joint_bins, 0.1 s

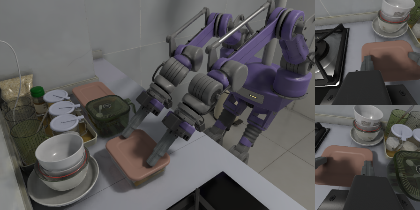R joints -23 59 90 -30 40 37, 794 101 72, 74 0 -67, 0 -100 0, 0. L joints 5 47 100 7 37 -8, 794 238 73, 72 0 -69, 1 -100 0, 0. Torso joints 283. Camera 1054 594 546, -50 -66 -55, -81 59 3

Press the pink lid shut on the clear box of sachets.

128 128 128 128 128 128 1 128 128 128 128 128 128 0 128
